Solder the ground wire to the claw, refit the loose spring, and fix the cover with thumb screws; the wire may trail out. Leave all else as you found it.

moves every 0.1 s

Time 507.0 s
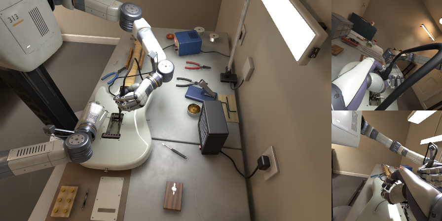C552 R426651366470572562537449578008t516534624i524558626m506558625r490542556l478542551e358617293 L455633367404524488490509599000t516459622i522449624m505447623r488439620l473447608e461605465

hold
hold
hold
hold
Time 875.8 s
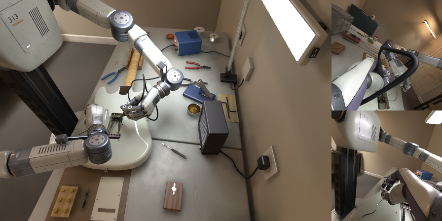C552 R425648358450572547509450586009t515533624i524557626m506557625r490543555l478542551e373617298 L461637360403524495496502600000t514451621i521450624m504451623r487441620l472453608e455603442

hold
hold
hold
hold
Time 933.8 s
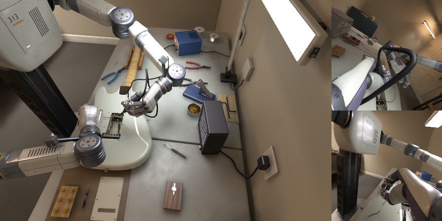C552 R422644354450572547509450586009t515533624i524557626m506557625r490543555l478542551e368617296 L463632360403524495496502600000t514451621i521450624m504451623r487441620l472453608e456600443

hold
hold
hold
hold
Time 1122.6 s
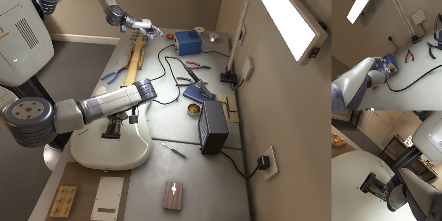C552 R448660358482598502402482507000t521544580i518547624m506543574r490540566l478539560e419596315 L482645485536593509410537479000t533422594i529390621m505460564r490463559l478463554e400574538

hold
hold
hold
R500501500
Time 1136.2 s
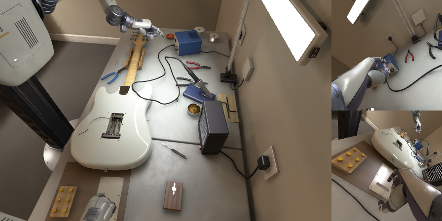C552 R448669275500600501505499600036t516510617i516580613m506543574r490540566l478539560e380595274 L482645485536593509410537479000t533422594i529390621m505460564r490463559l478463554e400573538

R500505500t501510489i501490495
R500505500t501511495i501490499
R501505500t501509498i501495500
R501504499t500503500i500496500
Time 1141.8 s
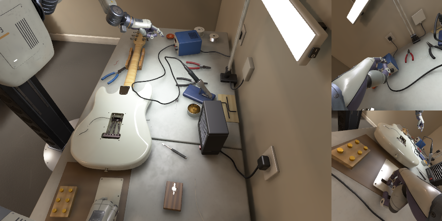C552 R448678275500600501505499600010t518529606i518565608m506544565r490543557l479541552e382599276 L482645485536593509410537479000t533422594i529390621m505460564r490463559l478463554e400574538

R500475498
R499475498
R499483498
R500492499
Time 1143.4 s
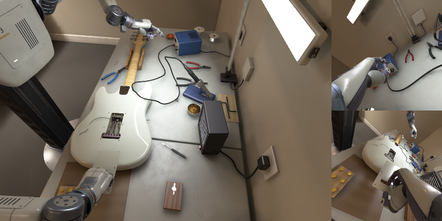C552 R448652293500600500506500600010t518529606i518564608m506544565r490543557l479541552e372586269 L482645485536593509410537479000t533422594i529390621m505460564r490463559l478463554e400574538

R499498554500501501500e503495501
R499497553e505496502
R499497553500501500500e508497503
R500497553
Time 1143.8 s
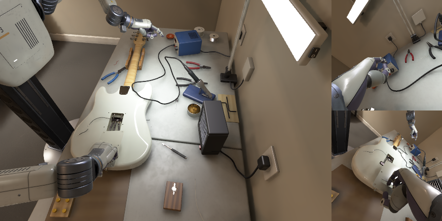C552 R448651313499600499507501600010t518529606i518564608m506544565r490543557l479541552e374584270 L482645485536593509410537479000t533422594i529390621m505460564r490463559l478463554e400574538

R499498553
R499498553500501501500
R499498553e520496510
R499498546
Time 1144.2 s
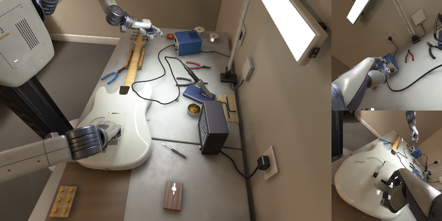C552 R448651332498600499508502600010t518529606i518564608m506544565r490543557l479541552e381584273 L482645485536593509410537479000t533422594i529390621m505460564r490463559l478463554e400574538

R499498538
R499500522500500500500
R500499510
hold
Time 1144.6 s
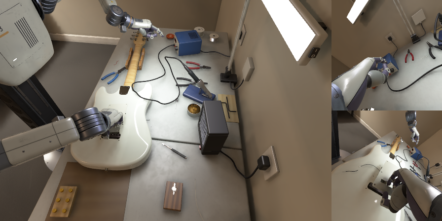C552 R448650343498600498508502600010t518529606i518564608m506544565r490543557l479541552e385583275 L482645485536593509410537479000t533422594i529390621m505460564r490463559l478463554e400573538

hold
R500500500
hold
hold
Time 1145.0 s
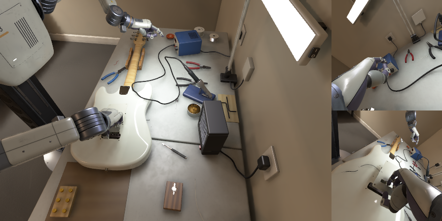C552 R448650343498600498508502600010t518529606i518564608m506544565r490543557l479541552e385583275 L482645485536593509410537479000t533422594i529390621m505460564r490463559l478463554e400573538

R498509499502499504500
R497517497503499508500
R496525496504498511500
R496525497505498511500
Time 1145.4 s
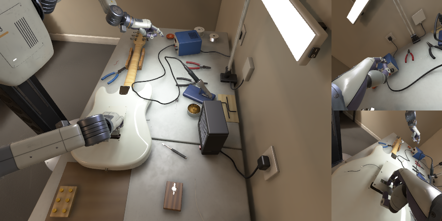C552 R447655342491600501506499600010t518529606i518564608m506544565r490543557l479541552e387587276 L482645485536593509410537479000t533422594i529390621m505460564r490463559l478463554e400573538

R496522498504498509500
R497516499502499506500e507507505
R499511499
R500508499500500501500
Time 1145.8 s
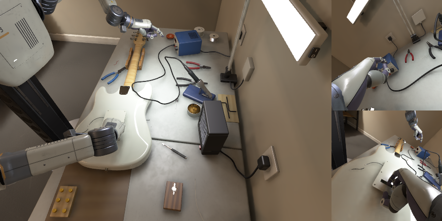C552 R445662341481598505505496600010t518529606i518564608m506544565r490543557l479541552e389591279 L482645485536593509410537479000t533422594i529390621m505460564r490463559l478463554e400574538

R500506500
R500506500
hold
hold
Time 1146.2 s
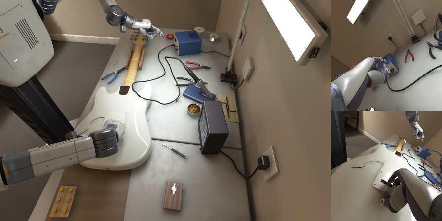C552 R446664341481598505505496600010t518529607i518564608m506544565r490543557l479541552e390592279 L482645485536593509410537479000t533422594i529390621m505460564r490463559l478463554e400574538

hold
hold
Rt500502499i501496498
Rt500501500i500499500
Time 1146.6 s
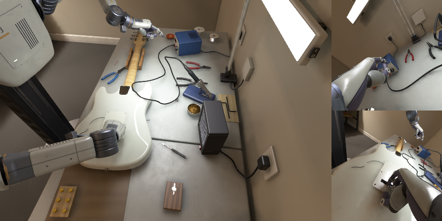C552 R446664341481598505505496600010t518529607i518564608m506544565r490543557l479541552e390592279 L482645485536593509410537479000t533422594i529390621m505460564r490463559l478463554e400574538

Rt500499500i500501500
Rt500498500i500502500
hold
Rm500499504r500500502l500499502
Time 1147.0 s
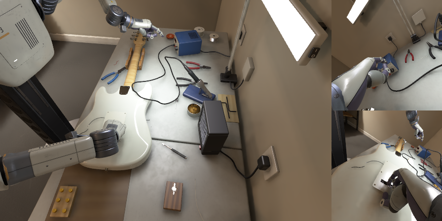C552 R446664341481598505505496600013t518527607i518566608m506544565r490543557l479541552e389592279 L482645485536593509410537479000t533422594i529390621m505460564r490463559l478463554e400574538

Rm500500506r500500504l501498503
R500496500m500500506r500498506l501497503
R500491500500500499500m500500505r500500504l501498503
R499483500499498495500r500500502l500500502
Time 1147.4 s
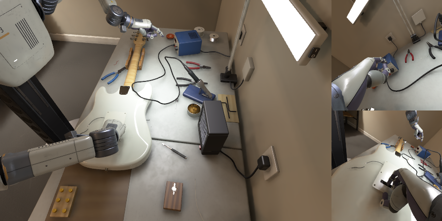C552 R446663341482598505505496600013t518527607i518566608m506544572r490541563l479538556e389591279 L482645485536593509410537479000t533422594i529390621m505460564r490463559l478463554e400574538

R498478500498496490500m500500502r500500502l500500502
R497473501497494486500
R497473501497494485500m500500501l500500502
R498481501498496490500r500499501e490487493
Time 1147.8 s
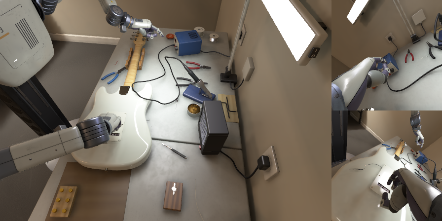C552 R445654341497600501498499600013t518527607i518566608m506543574r490541564l479538558e385586275 L482645485536593509410537479000t533422594i529390621m505460564r490463559l478463554e400574538

hold
Rr500499501
hold
Rr500500501
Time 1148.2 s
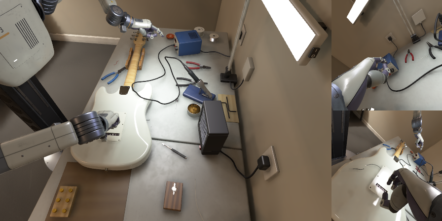C552 R445652341500600500497500600013t518527607i518566608m506543574r490540566l478538559e384584274 L482645485536593509410537479000t533422594i529390621m505460564r490463559l478463554e400574538

Rt500500501i500501502m500500501
Rt500494509i499509511m500501512
Rt501480517i501524517m499511532
Rt501469515i502530513m499540546
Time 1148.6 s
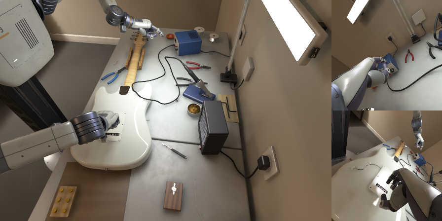C552 R445652341500600500497500600027t518519617i517579621m506544590r490540566l478538559e384584274 L482645485536593509410537479000t533422594i529390621m505460564r490463559l478463554e400574538

Rt498469506i506527503m501559535
Rt497481500i505513499m501544516
Rt497491499i504506499m501526502
hold
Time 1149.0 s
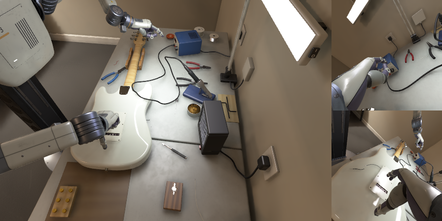C552 R445652341500600500497500600096t516489623i523605624m506601626r490540566l478538559e384584274 L482645485536593509410537479000t533422594i529390621m505460564r490463559l478463554e400574538

hold
hold
hold
hold
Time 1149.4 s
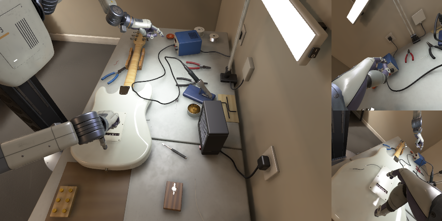C552 R445652341500600500497500600096t515488623i524606624m506606625r490540566l478538559e384584274 L482645485536593509410537479000t533422594i529390621m505460564r490463559l478463554e400574538

hold
hold
hold
R497494495500498500500t500504501i500498501m500498500
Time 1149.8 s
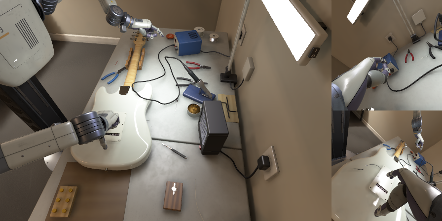C552 R445652341500600500497500600096t515488623i524606624m506606625r490540566l478538559e384584274 L482645485536593509410537479000t533422594i529390621m505460564r490463559l478463554e400574538

R492488487500494500500t500518502i500488501m500488500
R484488473500487500500
R475494461500481500500t500513501i500489500m500489500e478498489
R470499453500478500500t500511500i500489500m500488500e475497488
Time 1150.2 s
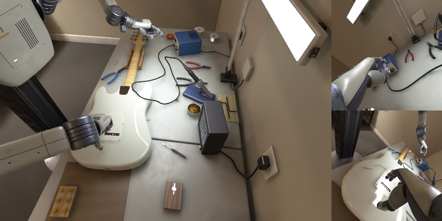C552 R440648333501600500483500599073t515505625i524593626m506594625r490540566l478538559e378584272 L482645485536593509410537479000t533422594i529390621m505460564r490463559l478463554e400574538

R469501450500477500500t500511500i500489500m500488500e475496489
R468501449499476500500t500511500i500489500m500488500
R468500448499475500500t500510500i500489500m500488500
R468502449499475501500t500509500i500488500m500488500
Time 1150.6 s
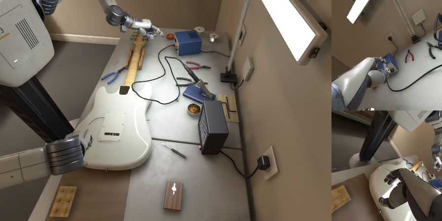C552 R428649315501600500454501589045t515518625i524578626m506578626r490540566l478538559e369583268 L482645485536593509410537479000t533422594i529390621m505460564r490463559l478463554e399574538

R470507450500477501500t500510500i500487500m500487500
R477520456499482501500m500492500e485502496
R484533465499489500500t500505499i500497499m500497499r500500499l501501500e492506498
R492538476499494501500t500504500i500496500m500496500r500499500e501510501
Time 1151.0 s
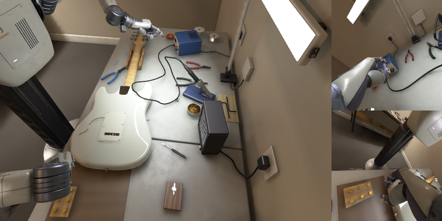C552 R418655298501600500434500575023t515528625i524566625m506566625r490540566l479539559e363584266 L482645485536593509410537479000t533422594i529390621m505460564r490463559l478463554e400574538

R496533485t500503499i500497499m500498499r500500499e502509501
R500519493t501506498i500496499m500496499r500500497l500500498e502505501
Rt500502500i500499500m500499500r500501500l500499500
R501501500t500505499i500498500m500497500r500500499l500500499
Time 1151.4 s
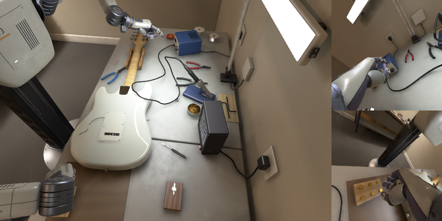C552 R417664294500600500433500574014t515533623i524562625m506563625r490540564l479539558e363587267 L482645485536593509410537479000t533422594i529390621m505460564r490463559l478463554e399574538

Rt500504499r500500497l500500498
Rt500497500i500501500m500501500r500500501l500500501
R499504501t500495501e500497500 Le503496500
R497510501r500500502
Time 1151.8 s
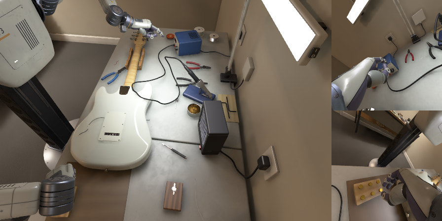C552 R417664295500600500433500574015t515532624i524562625m506563625r490540565l479539559e364587267 L482645485536593509410537479000t533422594i529390621m505460564r490463559l478463554e399574538

R497515501r500500501
R497516500
R500512500
R500510500
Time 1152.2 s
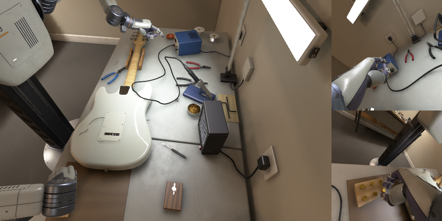C552 R416669295500600500433500574017t515531624i524563625m506563625r490540566l479539559e364588267 L482645485536593509410537479000t533422594i529390621m505460564r490463559l478463554e400573538

R500507501
hold
R500501500
hold
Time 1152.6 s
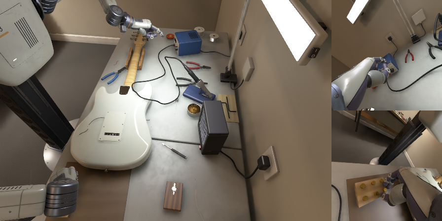C552 R416671295500600500433500574017t515531624i524563625m506563625r490540566l479539559e365589267 L482645485536593509410537479000t533422594i529390621m505460564r490463559l478463554e400573538

hold
Rt500504500i500496500m500496500
hold
Rt500504500i500496500m500496500
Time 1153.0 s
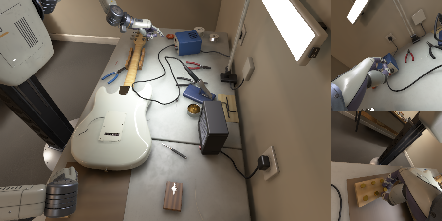C552 R416671295500600500433500574012t515533624i524560625m506560625r490540566l479539559e365589267 L482645485536593509410537479000t533422594i529390621m505460564r490463559l478463554e400573538

Rt500504500i500496500m500496500
Ri500496500m500496500
Rt500504500i500496500m500495500
Rt500499500i500495500m500501500
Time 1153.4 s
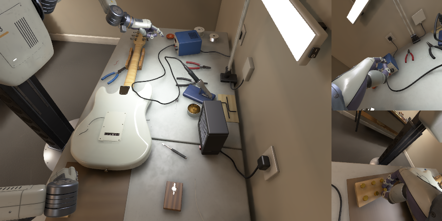C552 R416671295500600500433500574006t515536625i524556625m506557626r490540566l479539559e365589267 L482645485536593509410537479000t533422594i529390621m505460564r490463559l478463554e400573538

Rt500503499i500499499m500499499
Rt500508498i499498499m500497498r500500499l500500499
Rt501510497m500496498r500500497l501500497
Rt501508497
